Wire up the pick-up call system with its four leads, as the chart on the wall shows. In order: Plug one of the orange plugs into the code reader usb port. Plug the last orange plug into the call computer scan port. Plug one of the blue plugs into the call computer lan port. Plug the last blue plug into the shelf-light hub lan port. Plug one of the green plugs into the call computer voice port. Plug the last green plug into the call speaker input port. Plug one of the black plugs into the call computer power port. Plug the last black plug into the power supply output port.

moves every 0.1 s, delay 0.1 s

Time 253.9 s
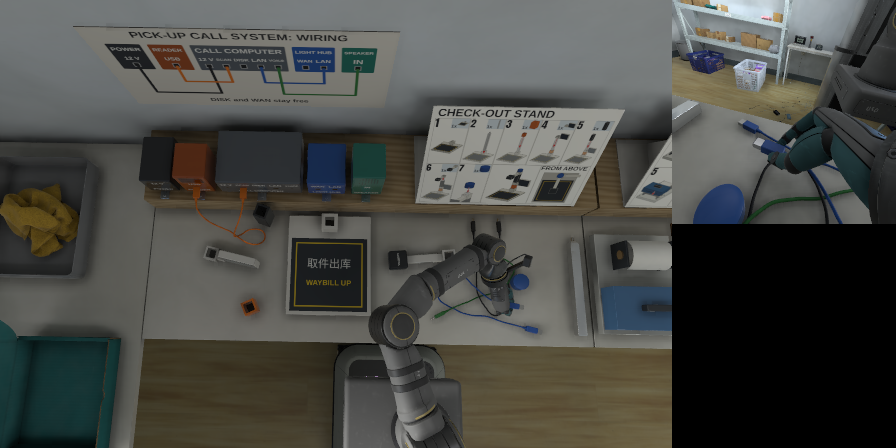C577 R617816265556582492485501401004t514528604i513551605m506538553e535759251

R432484484499483500500t502517494i503484494
R432484484499483500500t502519493i504482493
R434485484499484500500
R436486485499485500500i501481492
R443487487500486500500i497481491
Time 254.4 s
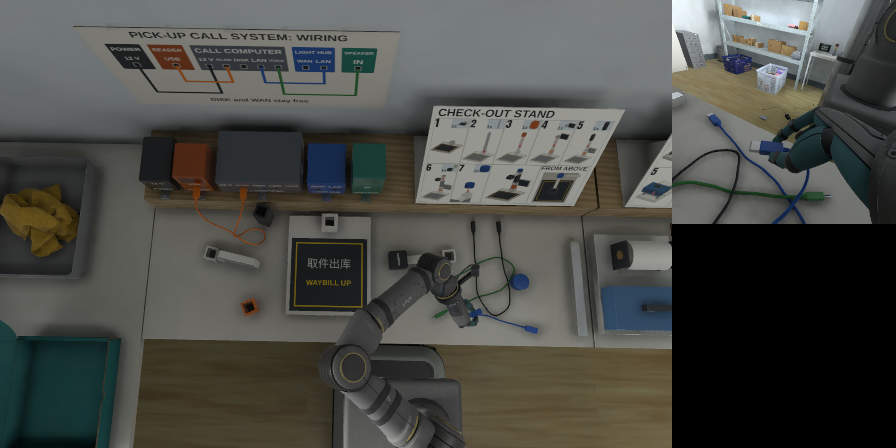C577 R589809259557582505508500400002t512530604i521550606m506538553e509749231

R453489489499489500500t506517493
R469492493499493500500i500482492
hold
Rt502516494i503486494
R500500500t499510497i501491497m500500499
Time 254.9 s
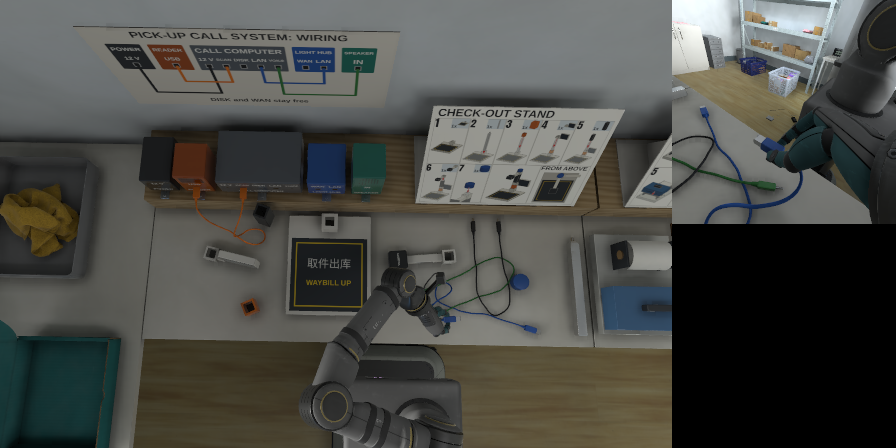C577 R574806256556582512521500402003t517529604i513550605m506538553e500745213

Rt498508498i501492498
hold
hold
hold
hold
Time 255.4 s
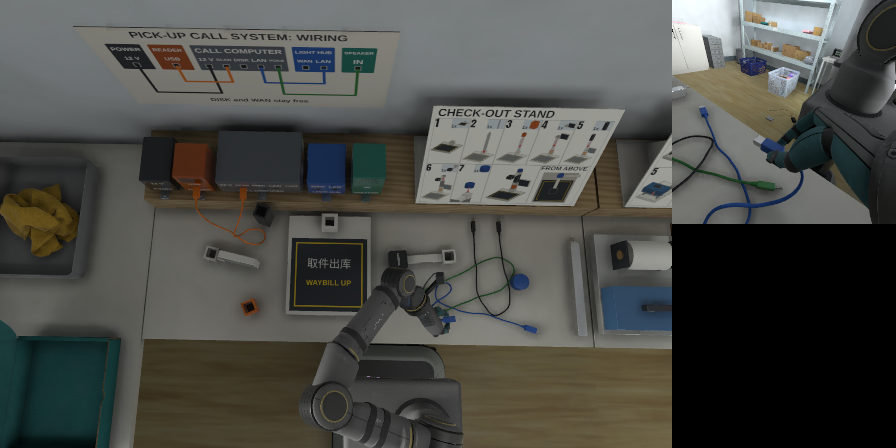C577 R574806256556582512521500402004t515528605i513551606m506538552e500745213

hold
B500503500
B501513500
B503528501
B505543502
R498500501 B506554502
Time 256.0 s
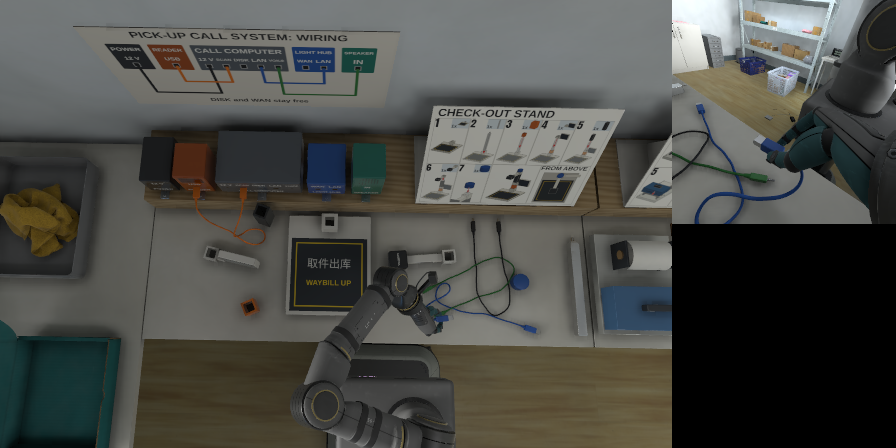C577 R567806257556582512521500402004t515528605i513551606m506538552e494745214

B506560502
B506562502
B506560502
B506553501
B505543501
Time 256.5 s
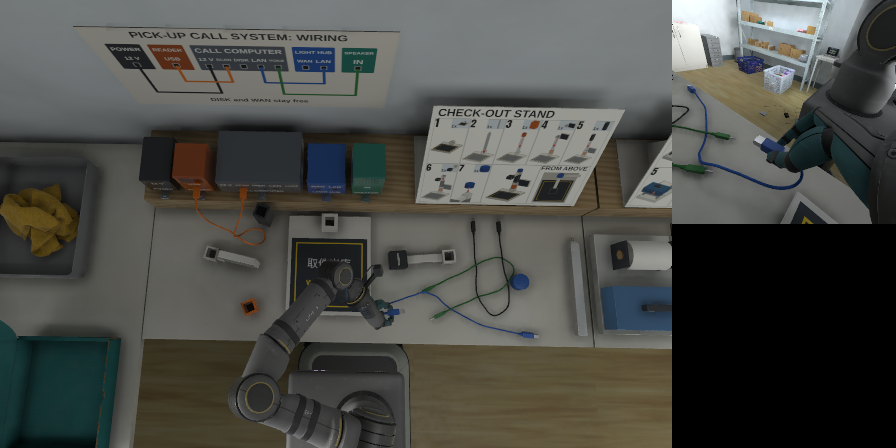C577 R535806261556582512522500402004t515528605i513551606m506538552e465745217

B503529501
B501514500
hold
hold
hold
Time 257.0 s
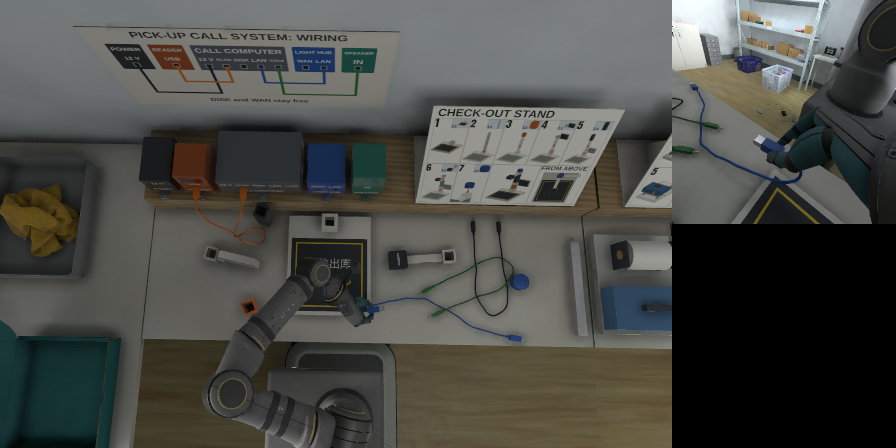C577 R526806262556582512522500402004t515528605i513551606m506538552e452745219

Rt498509497
hold
hold
hold
hold
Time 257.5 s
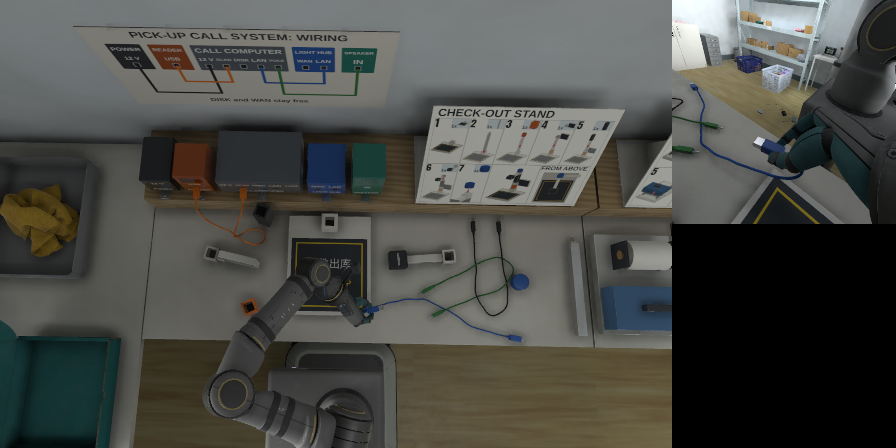C577 R526806262556582512522500402004t513528605i513551606m506538552e452745219

hold
Rt501508498
hold
hold
hold
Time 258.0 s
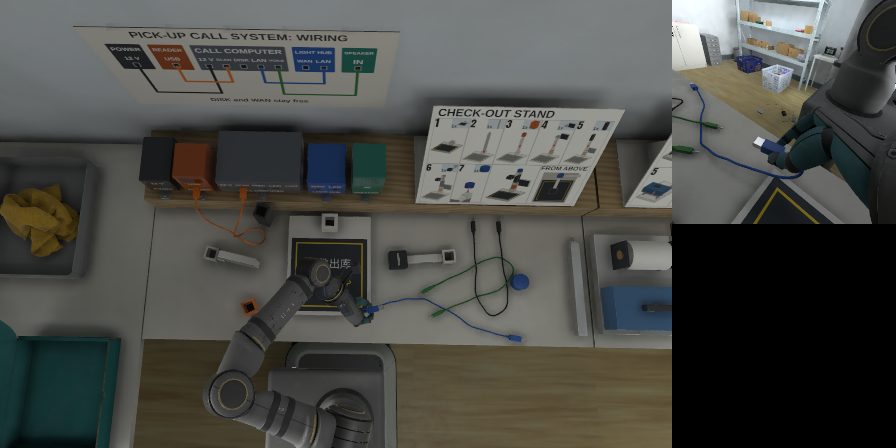C577 R526806262556582512522500402004t513528605i513551606m506538552e452745219

hold
hold
hold
hold
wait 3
R507481502500498500500
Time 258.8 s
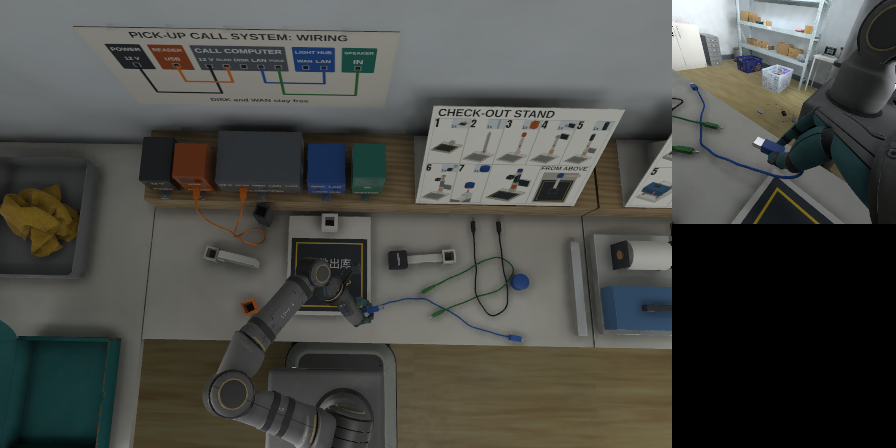C577 R526806262556582512522500402004t513528605i513551606m506538552e452745219

R513462504500495500500
R518445506500493500500
R521437506500492500500t502510497i502490496
R522434506500491500500t502512496i502488495
R523432507500491500500t502514495i502487495
